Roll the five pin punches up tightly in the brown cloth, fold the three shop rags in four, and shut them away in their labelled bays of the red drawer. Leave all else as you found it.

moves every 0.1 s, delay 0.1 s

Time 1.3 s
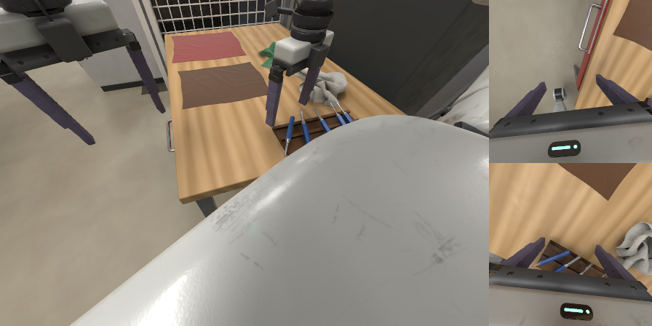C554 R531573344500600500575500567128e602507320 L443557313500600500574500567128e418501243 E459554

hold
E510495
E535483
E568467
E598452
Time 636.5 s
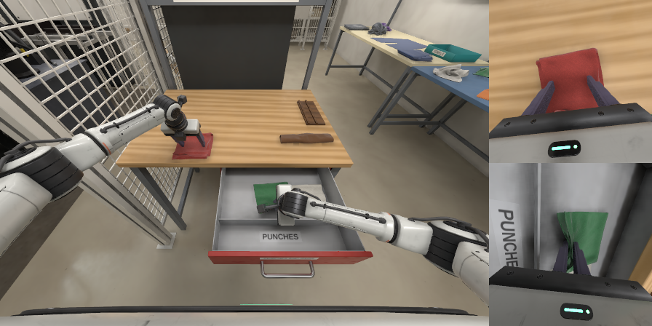C549 R536661332500589545499455589013e603585271 L444626387499591541600501501084e413558292 E500549

L514501498
hold
hold
hold
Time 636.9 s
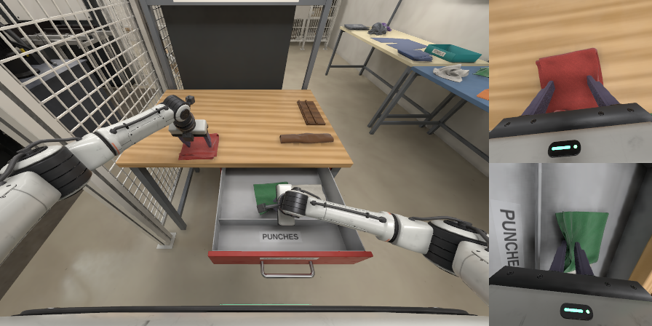C549 R536661331500590544499456590019e603585271 L450626387499591541600501501084e415559293 E500549

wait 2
R500498499499500500503 L508501499
R500496497 L517501499
R500495496 L521501498499500500500
R501495496499500500500 L520501498
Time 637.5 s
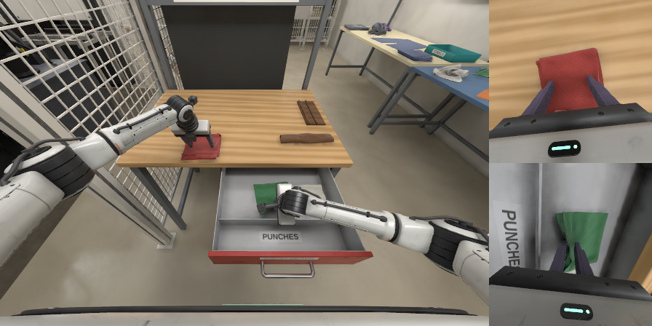C549 R536660331500590544499456590023e603584271 L454626386499591541600500501084e417559294 E500549

R501495496 L519501498
R500496496499500500503 L520501498499500499500
R500496496 L520501498
R500495497 L520501498
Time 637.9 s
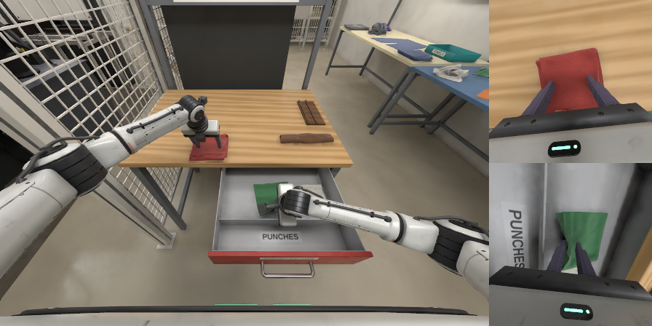C549 R536658329499591542499458591025e604584271 L462626385499592540600500501084e423559295 E500549

R500493498501500500500 L521501498
R500490500502500500504 L522501497499500500500
R500489501503500500500 L522501496e514496504
R500490500503500500500 L522501496
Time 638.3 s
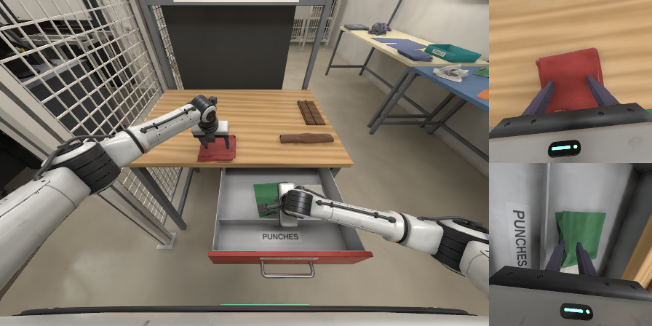C549 R536654328499590544499456590029e605583271 L472626384499592539600500501084e429559297 E500549

R500490500503500500500 L523501496
R500489501503500500504 L523501496
R500489500503500500500 L522501496
R500490500503500500500 L522501496
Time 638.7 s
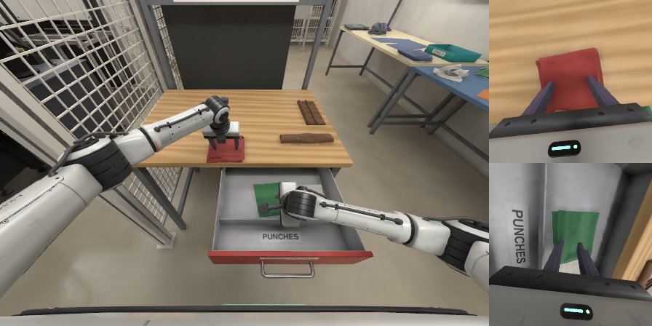C549 R536649328499588548499452588033e607582271 L482626382499592539600500501084e435558298 E500549

R500490500503500500500 L522501496499500500500
R500489501503500500504 L522501497
R500489501502500500500 L523501497
R500490500502500500500e502495502 L523501496
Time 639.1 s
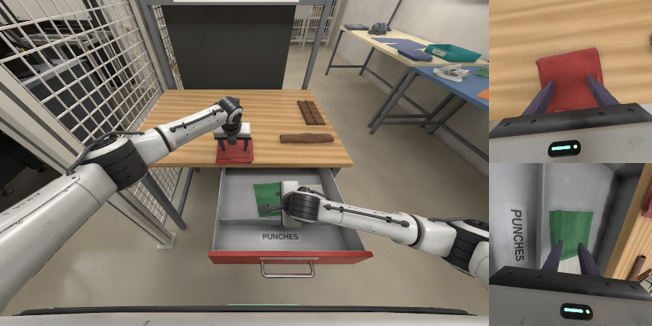C549 R536644328499585552499448585037e608581270 L491626381499593538600501502084e443558299 E500549

R500490500503500500500 L523501496
R500490501503500500500 L521501496
R500494500 L513501498
R500498500501500500503
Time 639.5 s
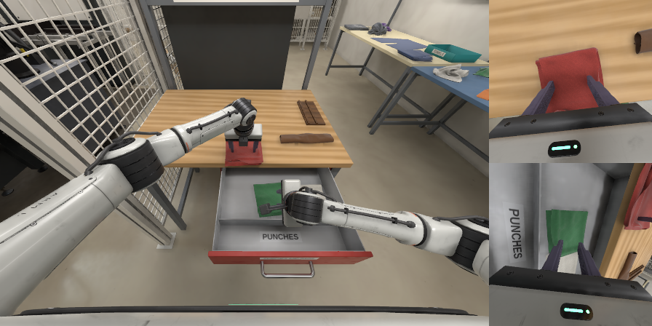C549 R536640328499583555499445583037e609580271 L501626379499593538600500501084e451558298 E500549

hold
hold
hold
hold
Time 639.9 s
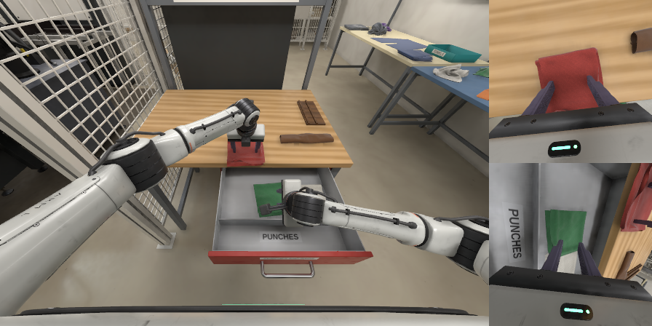C549 R536639328499583556499444583041e609580270 L502626379499593538600500502084e452558298 E500549

hold
R491497509507500500500
R481493518514500500500
R477492520517500500503
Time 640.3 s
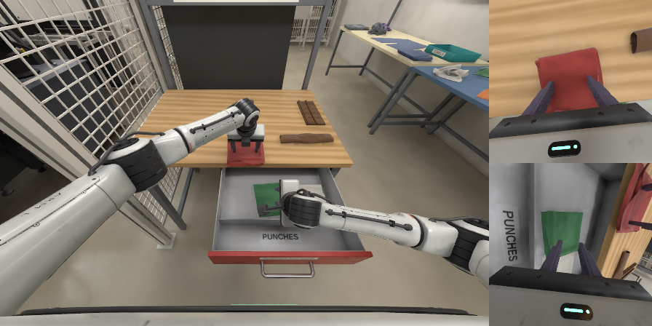C549 R533638331499578562499438578040e608581271 L502626379499593538600501502084e452558298 E500549

R477491519517500500504
R477491519517500500500
R477490519517500500505
R477490519517500500500
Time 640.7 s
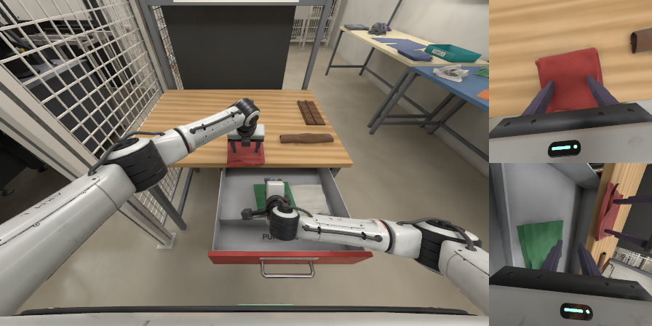C549 R523634339499560580499420560045e598587272 L502626379499593538600500502084e452558298 E500549

R477491519517500500500e477509505
R476491521518500500500e474508507
R474490524518500500500
R472490525518500501500
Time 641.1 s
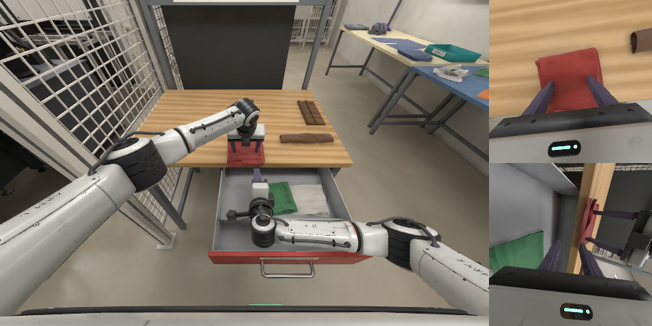C549 R512630348499536593499407536045e587591275 L502626379499593538600500501084e452558298 E500549

R473491523517499501500
R484494518511499500500
R495497513
R500499511501500500500
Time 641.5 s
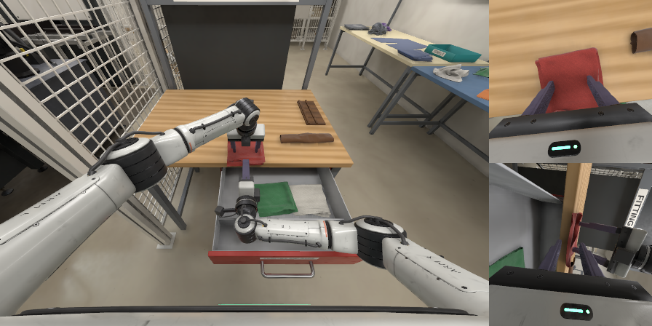C549 R503626357499516599500401516045e575594276 L502626379499593538600500501084e452558298 E500549

R501499510501500500500
R500497506502500500500
R500495502503500500500
R500494500503500500500
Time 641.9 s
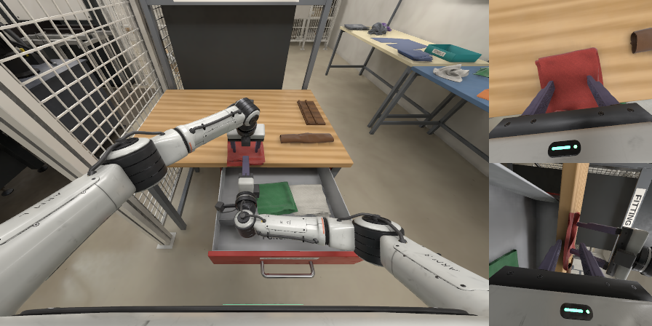C549 R503625360499514599500401514045e573593277 L502626379499593538600500501084e452558298 E500549

R501495500503500500500
L500501498499500500500
R500500500 L500501495
R500500500 L499501493
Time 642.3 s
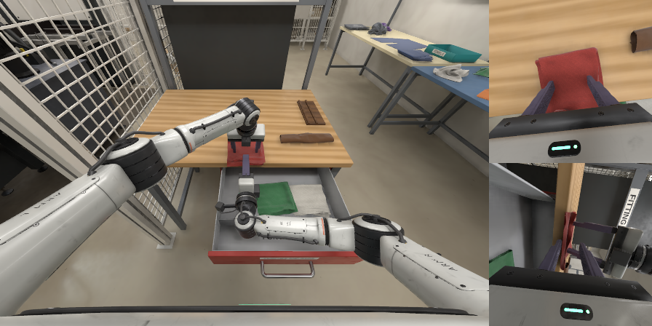C549 R503623360499510599500401510045e573593277 L502626378499593537600500501084e452558298 E500549

L498501493499500500500
L499501493
L499501493
L499501493499500500500
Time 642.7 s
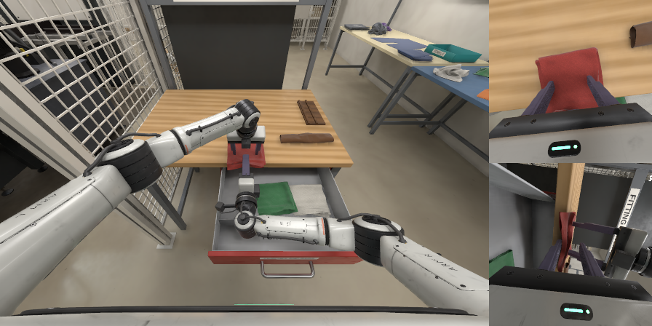C549 R503623360499510599500401510045e573593277 L502626375499593537600500501084e449559298 E500549

L499501493498500500500
L499501493
L499501493e494498501
L499501493499500500500
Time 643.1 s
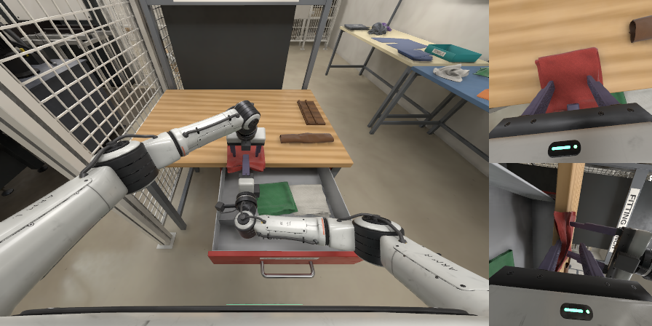C549 R503623360499510599500401510045e573593277 L502626372499594535600500501084e447559298 E500549

L500501493
hold
L499501499499500500500
hold
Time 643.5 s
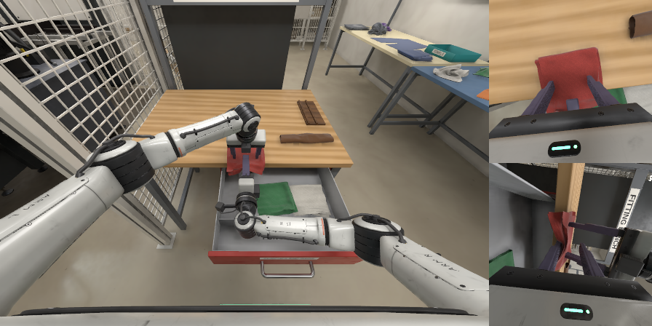C549 R503624360499510599500401510045e573593277 L502627370499594535600500501084e445559298 E500549

L499501500
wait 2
L499501504
R500499500 L499501507
R500499500501500500500 L499501509501500500500
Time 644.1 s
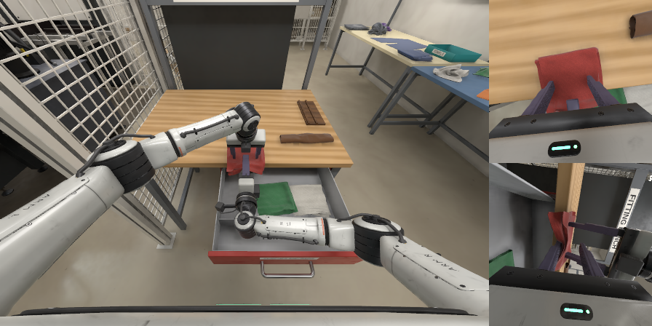C549 R503624360499510599500401510045e573593277 L502627370499594534600500501084e446559298 E500549

R500499501 L500501509
L500501509501500500500
R500499500501500500500 L499501509
R500499500502500500500 L499501507501500500500
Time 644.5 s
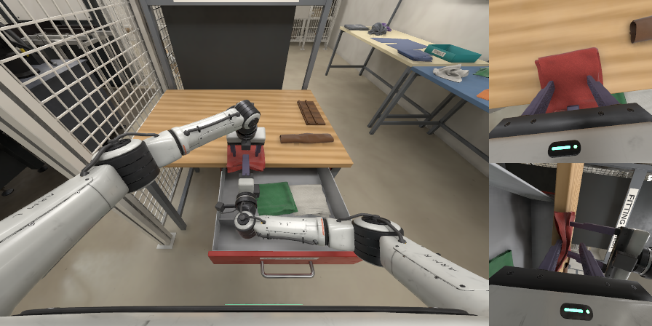C549 R503623360499509600500400509045e573593277 L502627373499594535600500501084e448558298 E500549

R500499500502500500500
R500499500
hold
hold
L499501498
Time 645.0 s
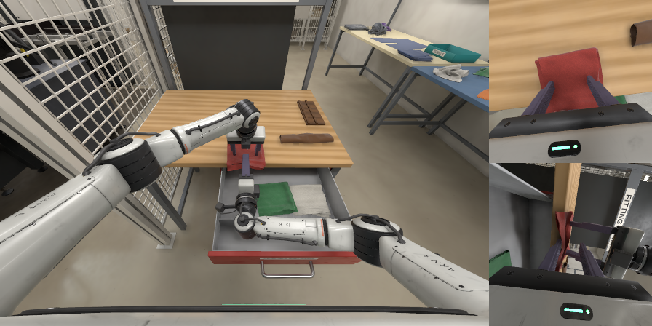C549 R503622360499507600500400507045e573594277 L502626375499594535600500501084e449558298 E500549

L500501496
L500501495
L499501494499500500500
L499501494
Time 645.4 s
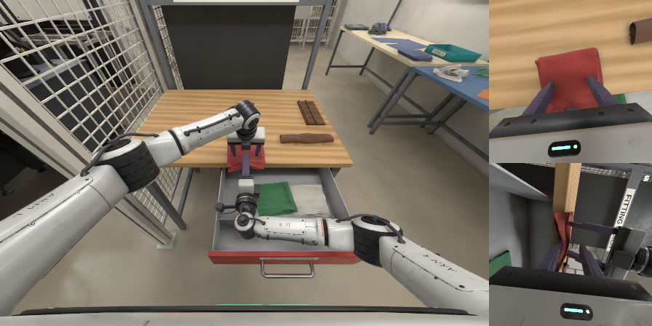C549 R503622360499507600500400507045e573594277 L502626373499593536600500501084e448559298 E500549

L500501494
L500501494499500500500
L500501494
hold
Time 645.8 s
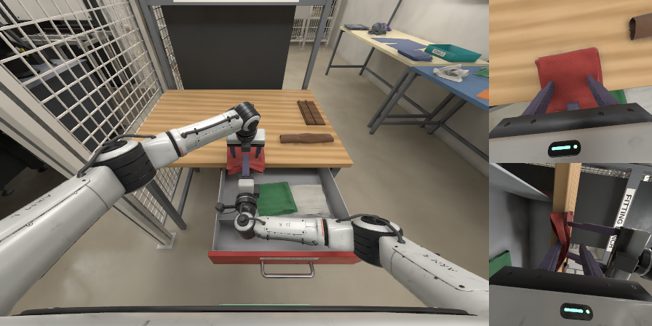C549 R503622360499507600500400507045e573594277 L502626370499594535600500501084e446559298 E500549

hold
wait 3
R500501500500500500494
R500503500500500500487
R500505500
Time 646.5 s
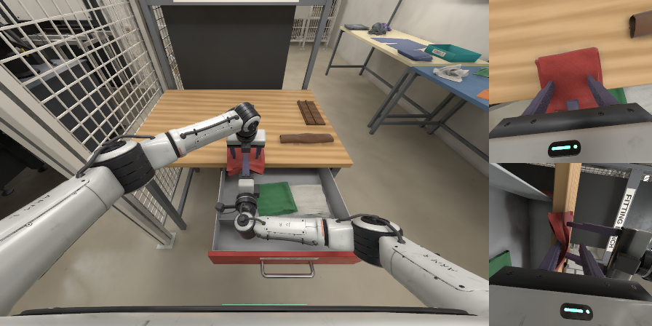C549 R503622360499507600500400507045e573594277 L502627369499594534600500501084e445560298 E500549

R500505499499500500480
R500504499
R500504500499500500493
R500504500
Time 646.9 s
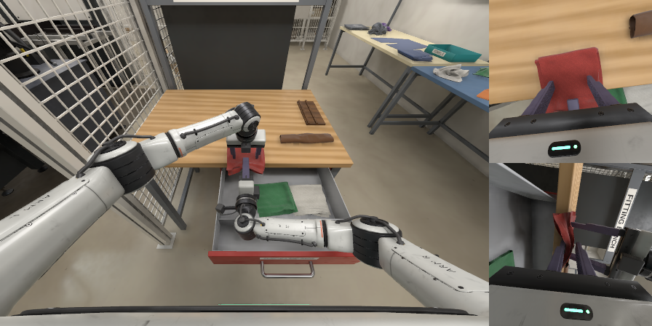C549 R503624360499508600500400508025e572594276 L502626369499594534600500501084e445560298 E500549

R499504500500500500493
R499504500
R500504500499500500494
R500505500498500500494e501498503
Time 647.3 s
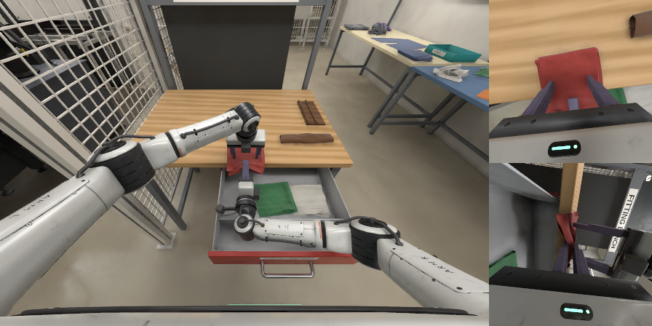C549 R503626360499508600500400508012e572595276 L502627369499594534600500501084e445560298 E500549

R500506500
R500504500499500500500
L499501500
R501500500499500500490
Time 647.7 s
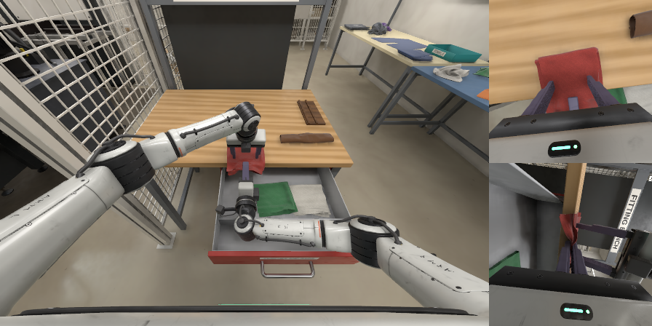C549 R503628360499510599500400510005e572594276 L502626369499594534600500501084e445559298 E500549

hold
R500501500
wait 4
R500501500
hold
hold
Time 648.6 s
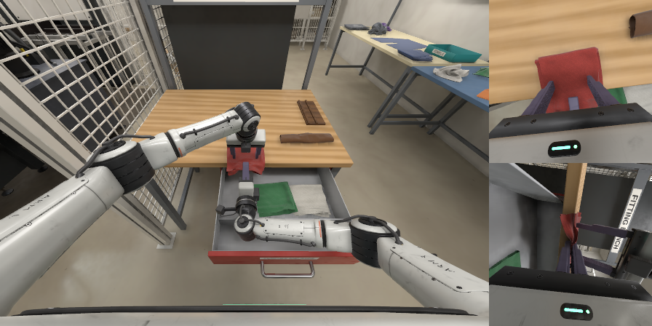C549 R503628360499510599500401510004e572594276 L502626369499594535600500501084e445560298 E500549

L499489501
L497478502500500500493
R500497500497500500500 L484477507500500500494
R500493499495500500500 L469483511499500500488
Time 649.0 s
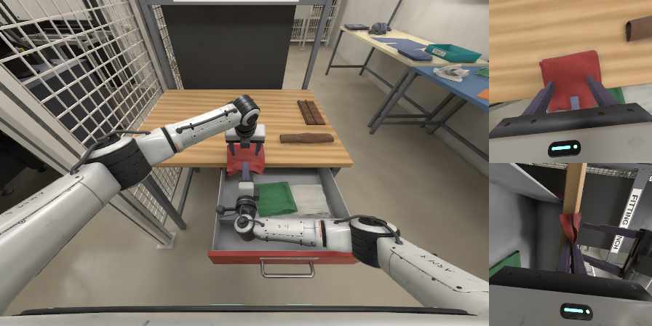C549 R503628360499511599500401511004e572594276 L501620370499594535600500501084e444558299 E500549

R500490499494500500500 L461486513e472490501
R500490500495500500500 L461487513500500499484
R501490500495500500500 L461486513
R500490499495500500500 L462486513500500500494
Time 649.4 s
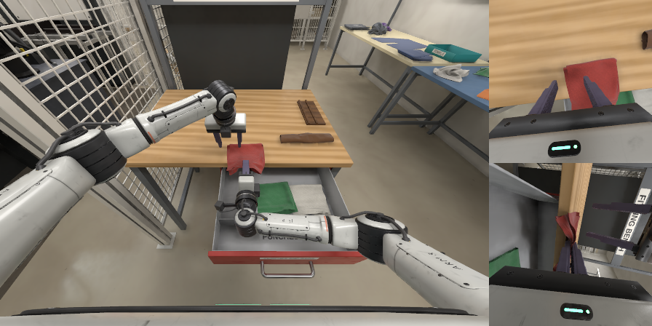C549 R503624359499519598500402519004e575592278 L484614375500594534600500501066e433554299 E500549

R500490499494500500500 L462487513
R501491499494500500500 L464488512
R500494499 L477492507
hold
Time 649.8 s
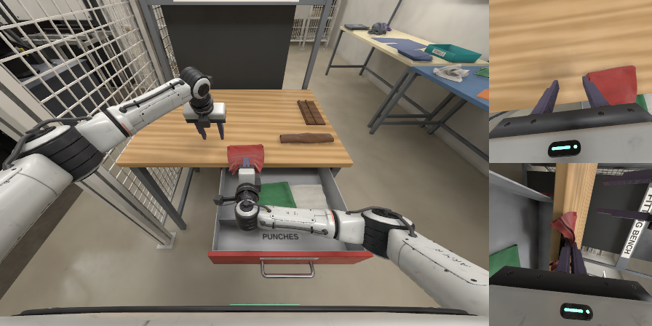C549 R503620359498528596499404528004e577590279 L468608380500594534600500501060e424551298 E500549

hold
hold
hold
R500496499496500500500
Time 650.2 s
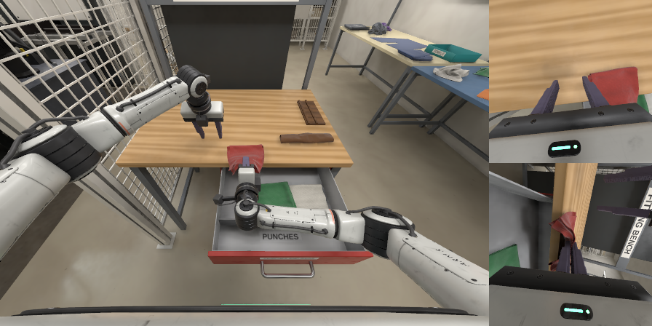C549 R503620359498527596500404527004e577590280 L468608380500594534600500501060e423551297 E500549

R500491497493500500500
R500488497492500500500
R500489496492500500500
R500489496492501500500
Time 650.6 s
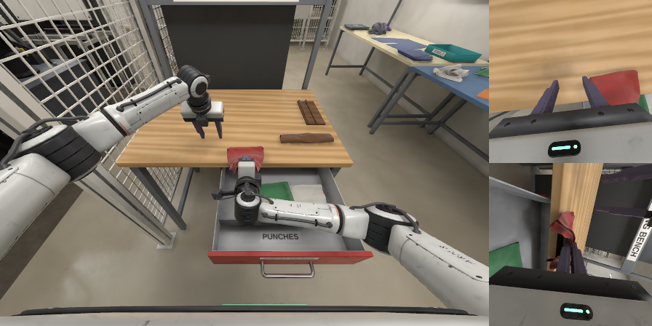C549 R503616357498537593500407537004e578588281 L468608380500594534600500501060e423551298 E500549

R500489496492501500500
R500489496492500500500
R500489496493500500500
R500493498495500500500
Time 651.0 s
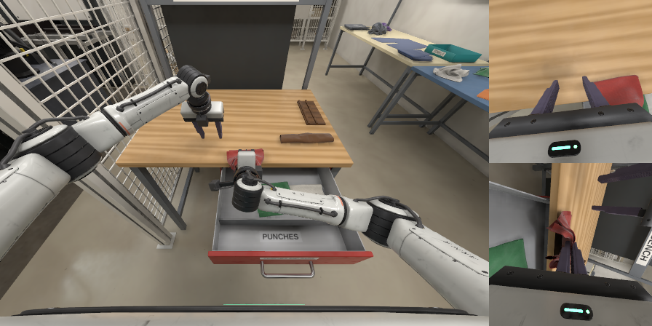C549 R503611356499548588500412548004e577586283 L468608380500594534600500501060e423551298 E500549

hold
R499500500
hold
hold
hold
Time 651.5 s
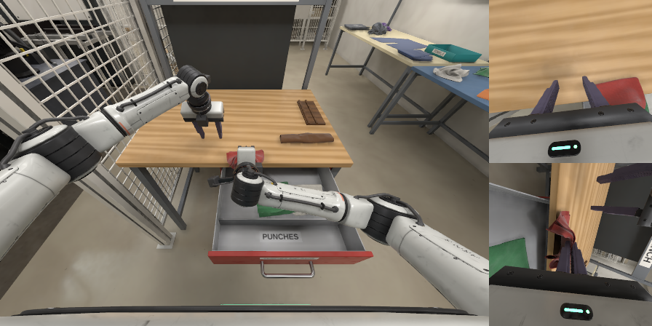C549 R503610355499550586500414550004e577585284 L468608380500594534600500501060e423551298 E500549

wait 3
R500502493498500500500
R500503487496500500500
R500503485496500500500
R499504485495500499500e500499500
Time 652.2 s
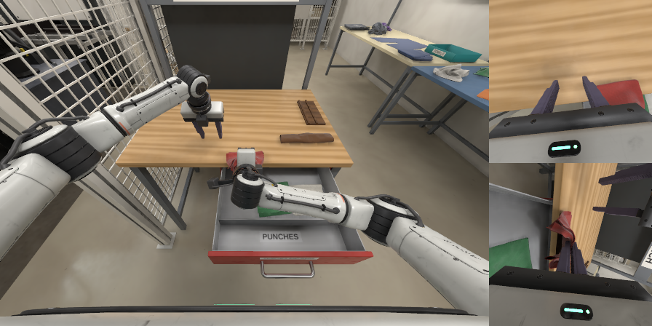C549 R503610352499553585500415553004e577585284 L468608380500594534600500501060e423551298 E500549

R499505485495500499500e499499501
R499505487495500500500
R499512496495500500500
R498519507495500500500
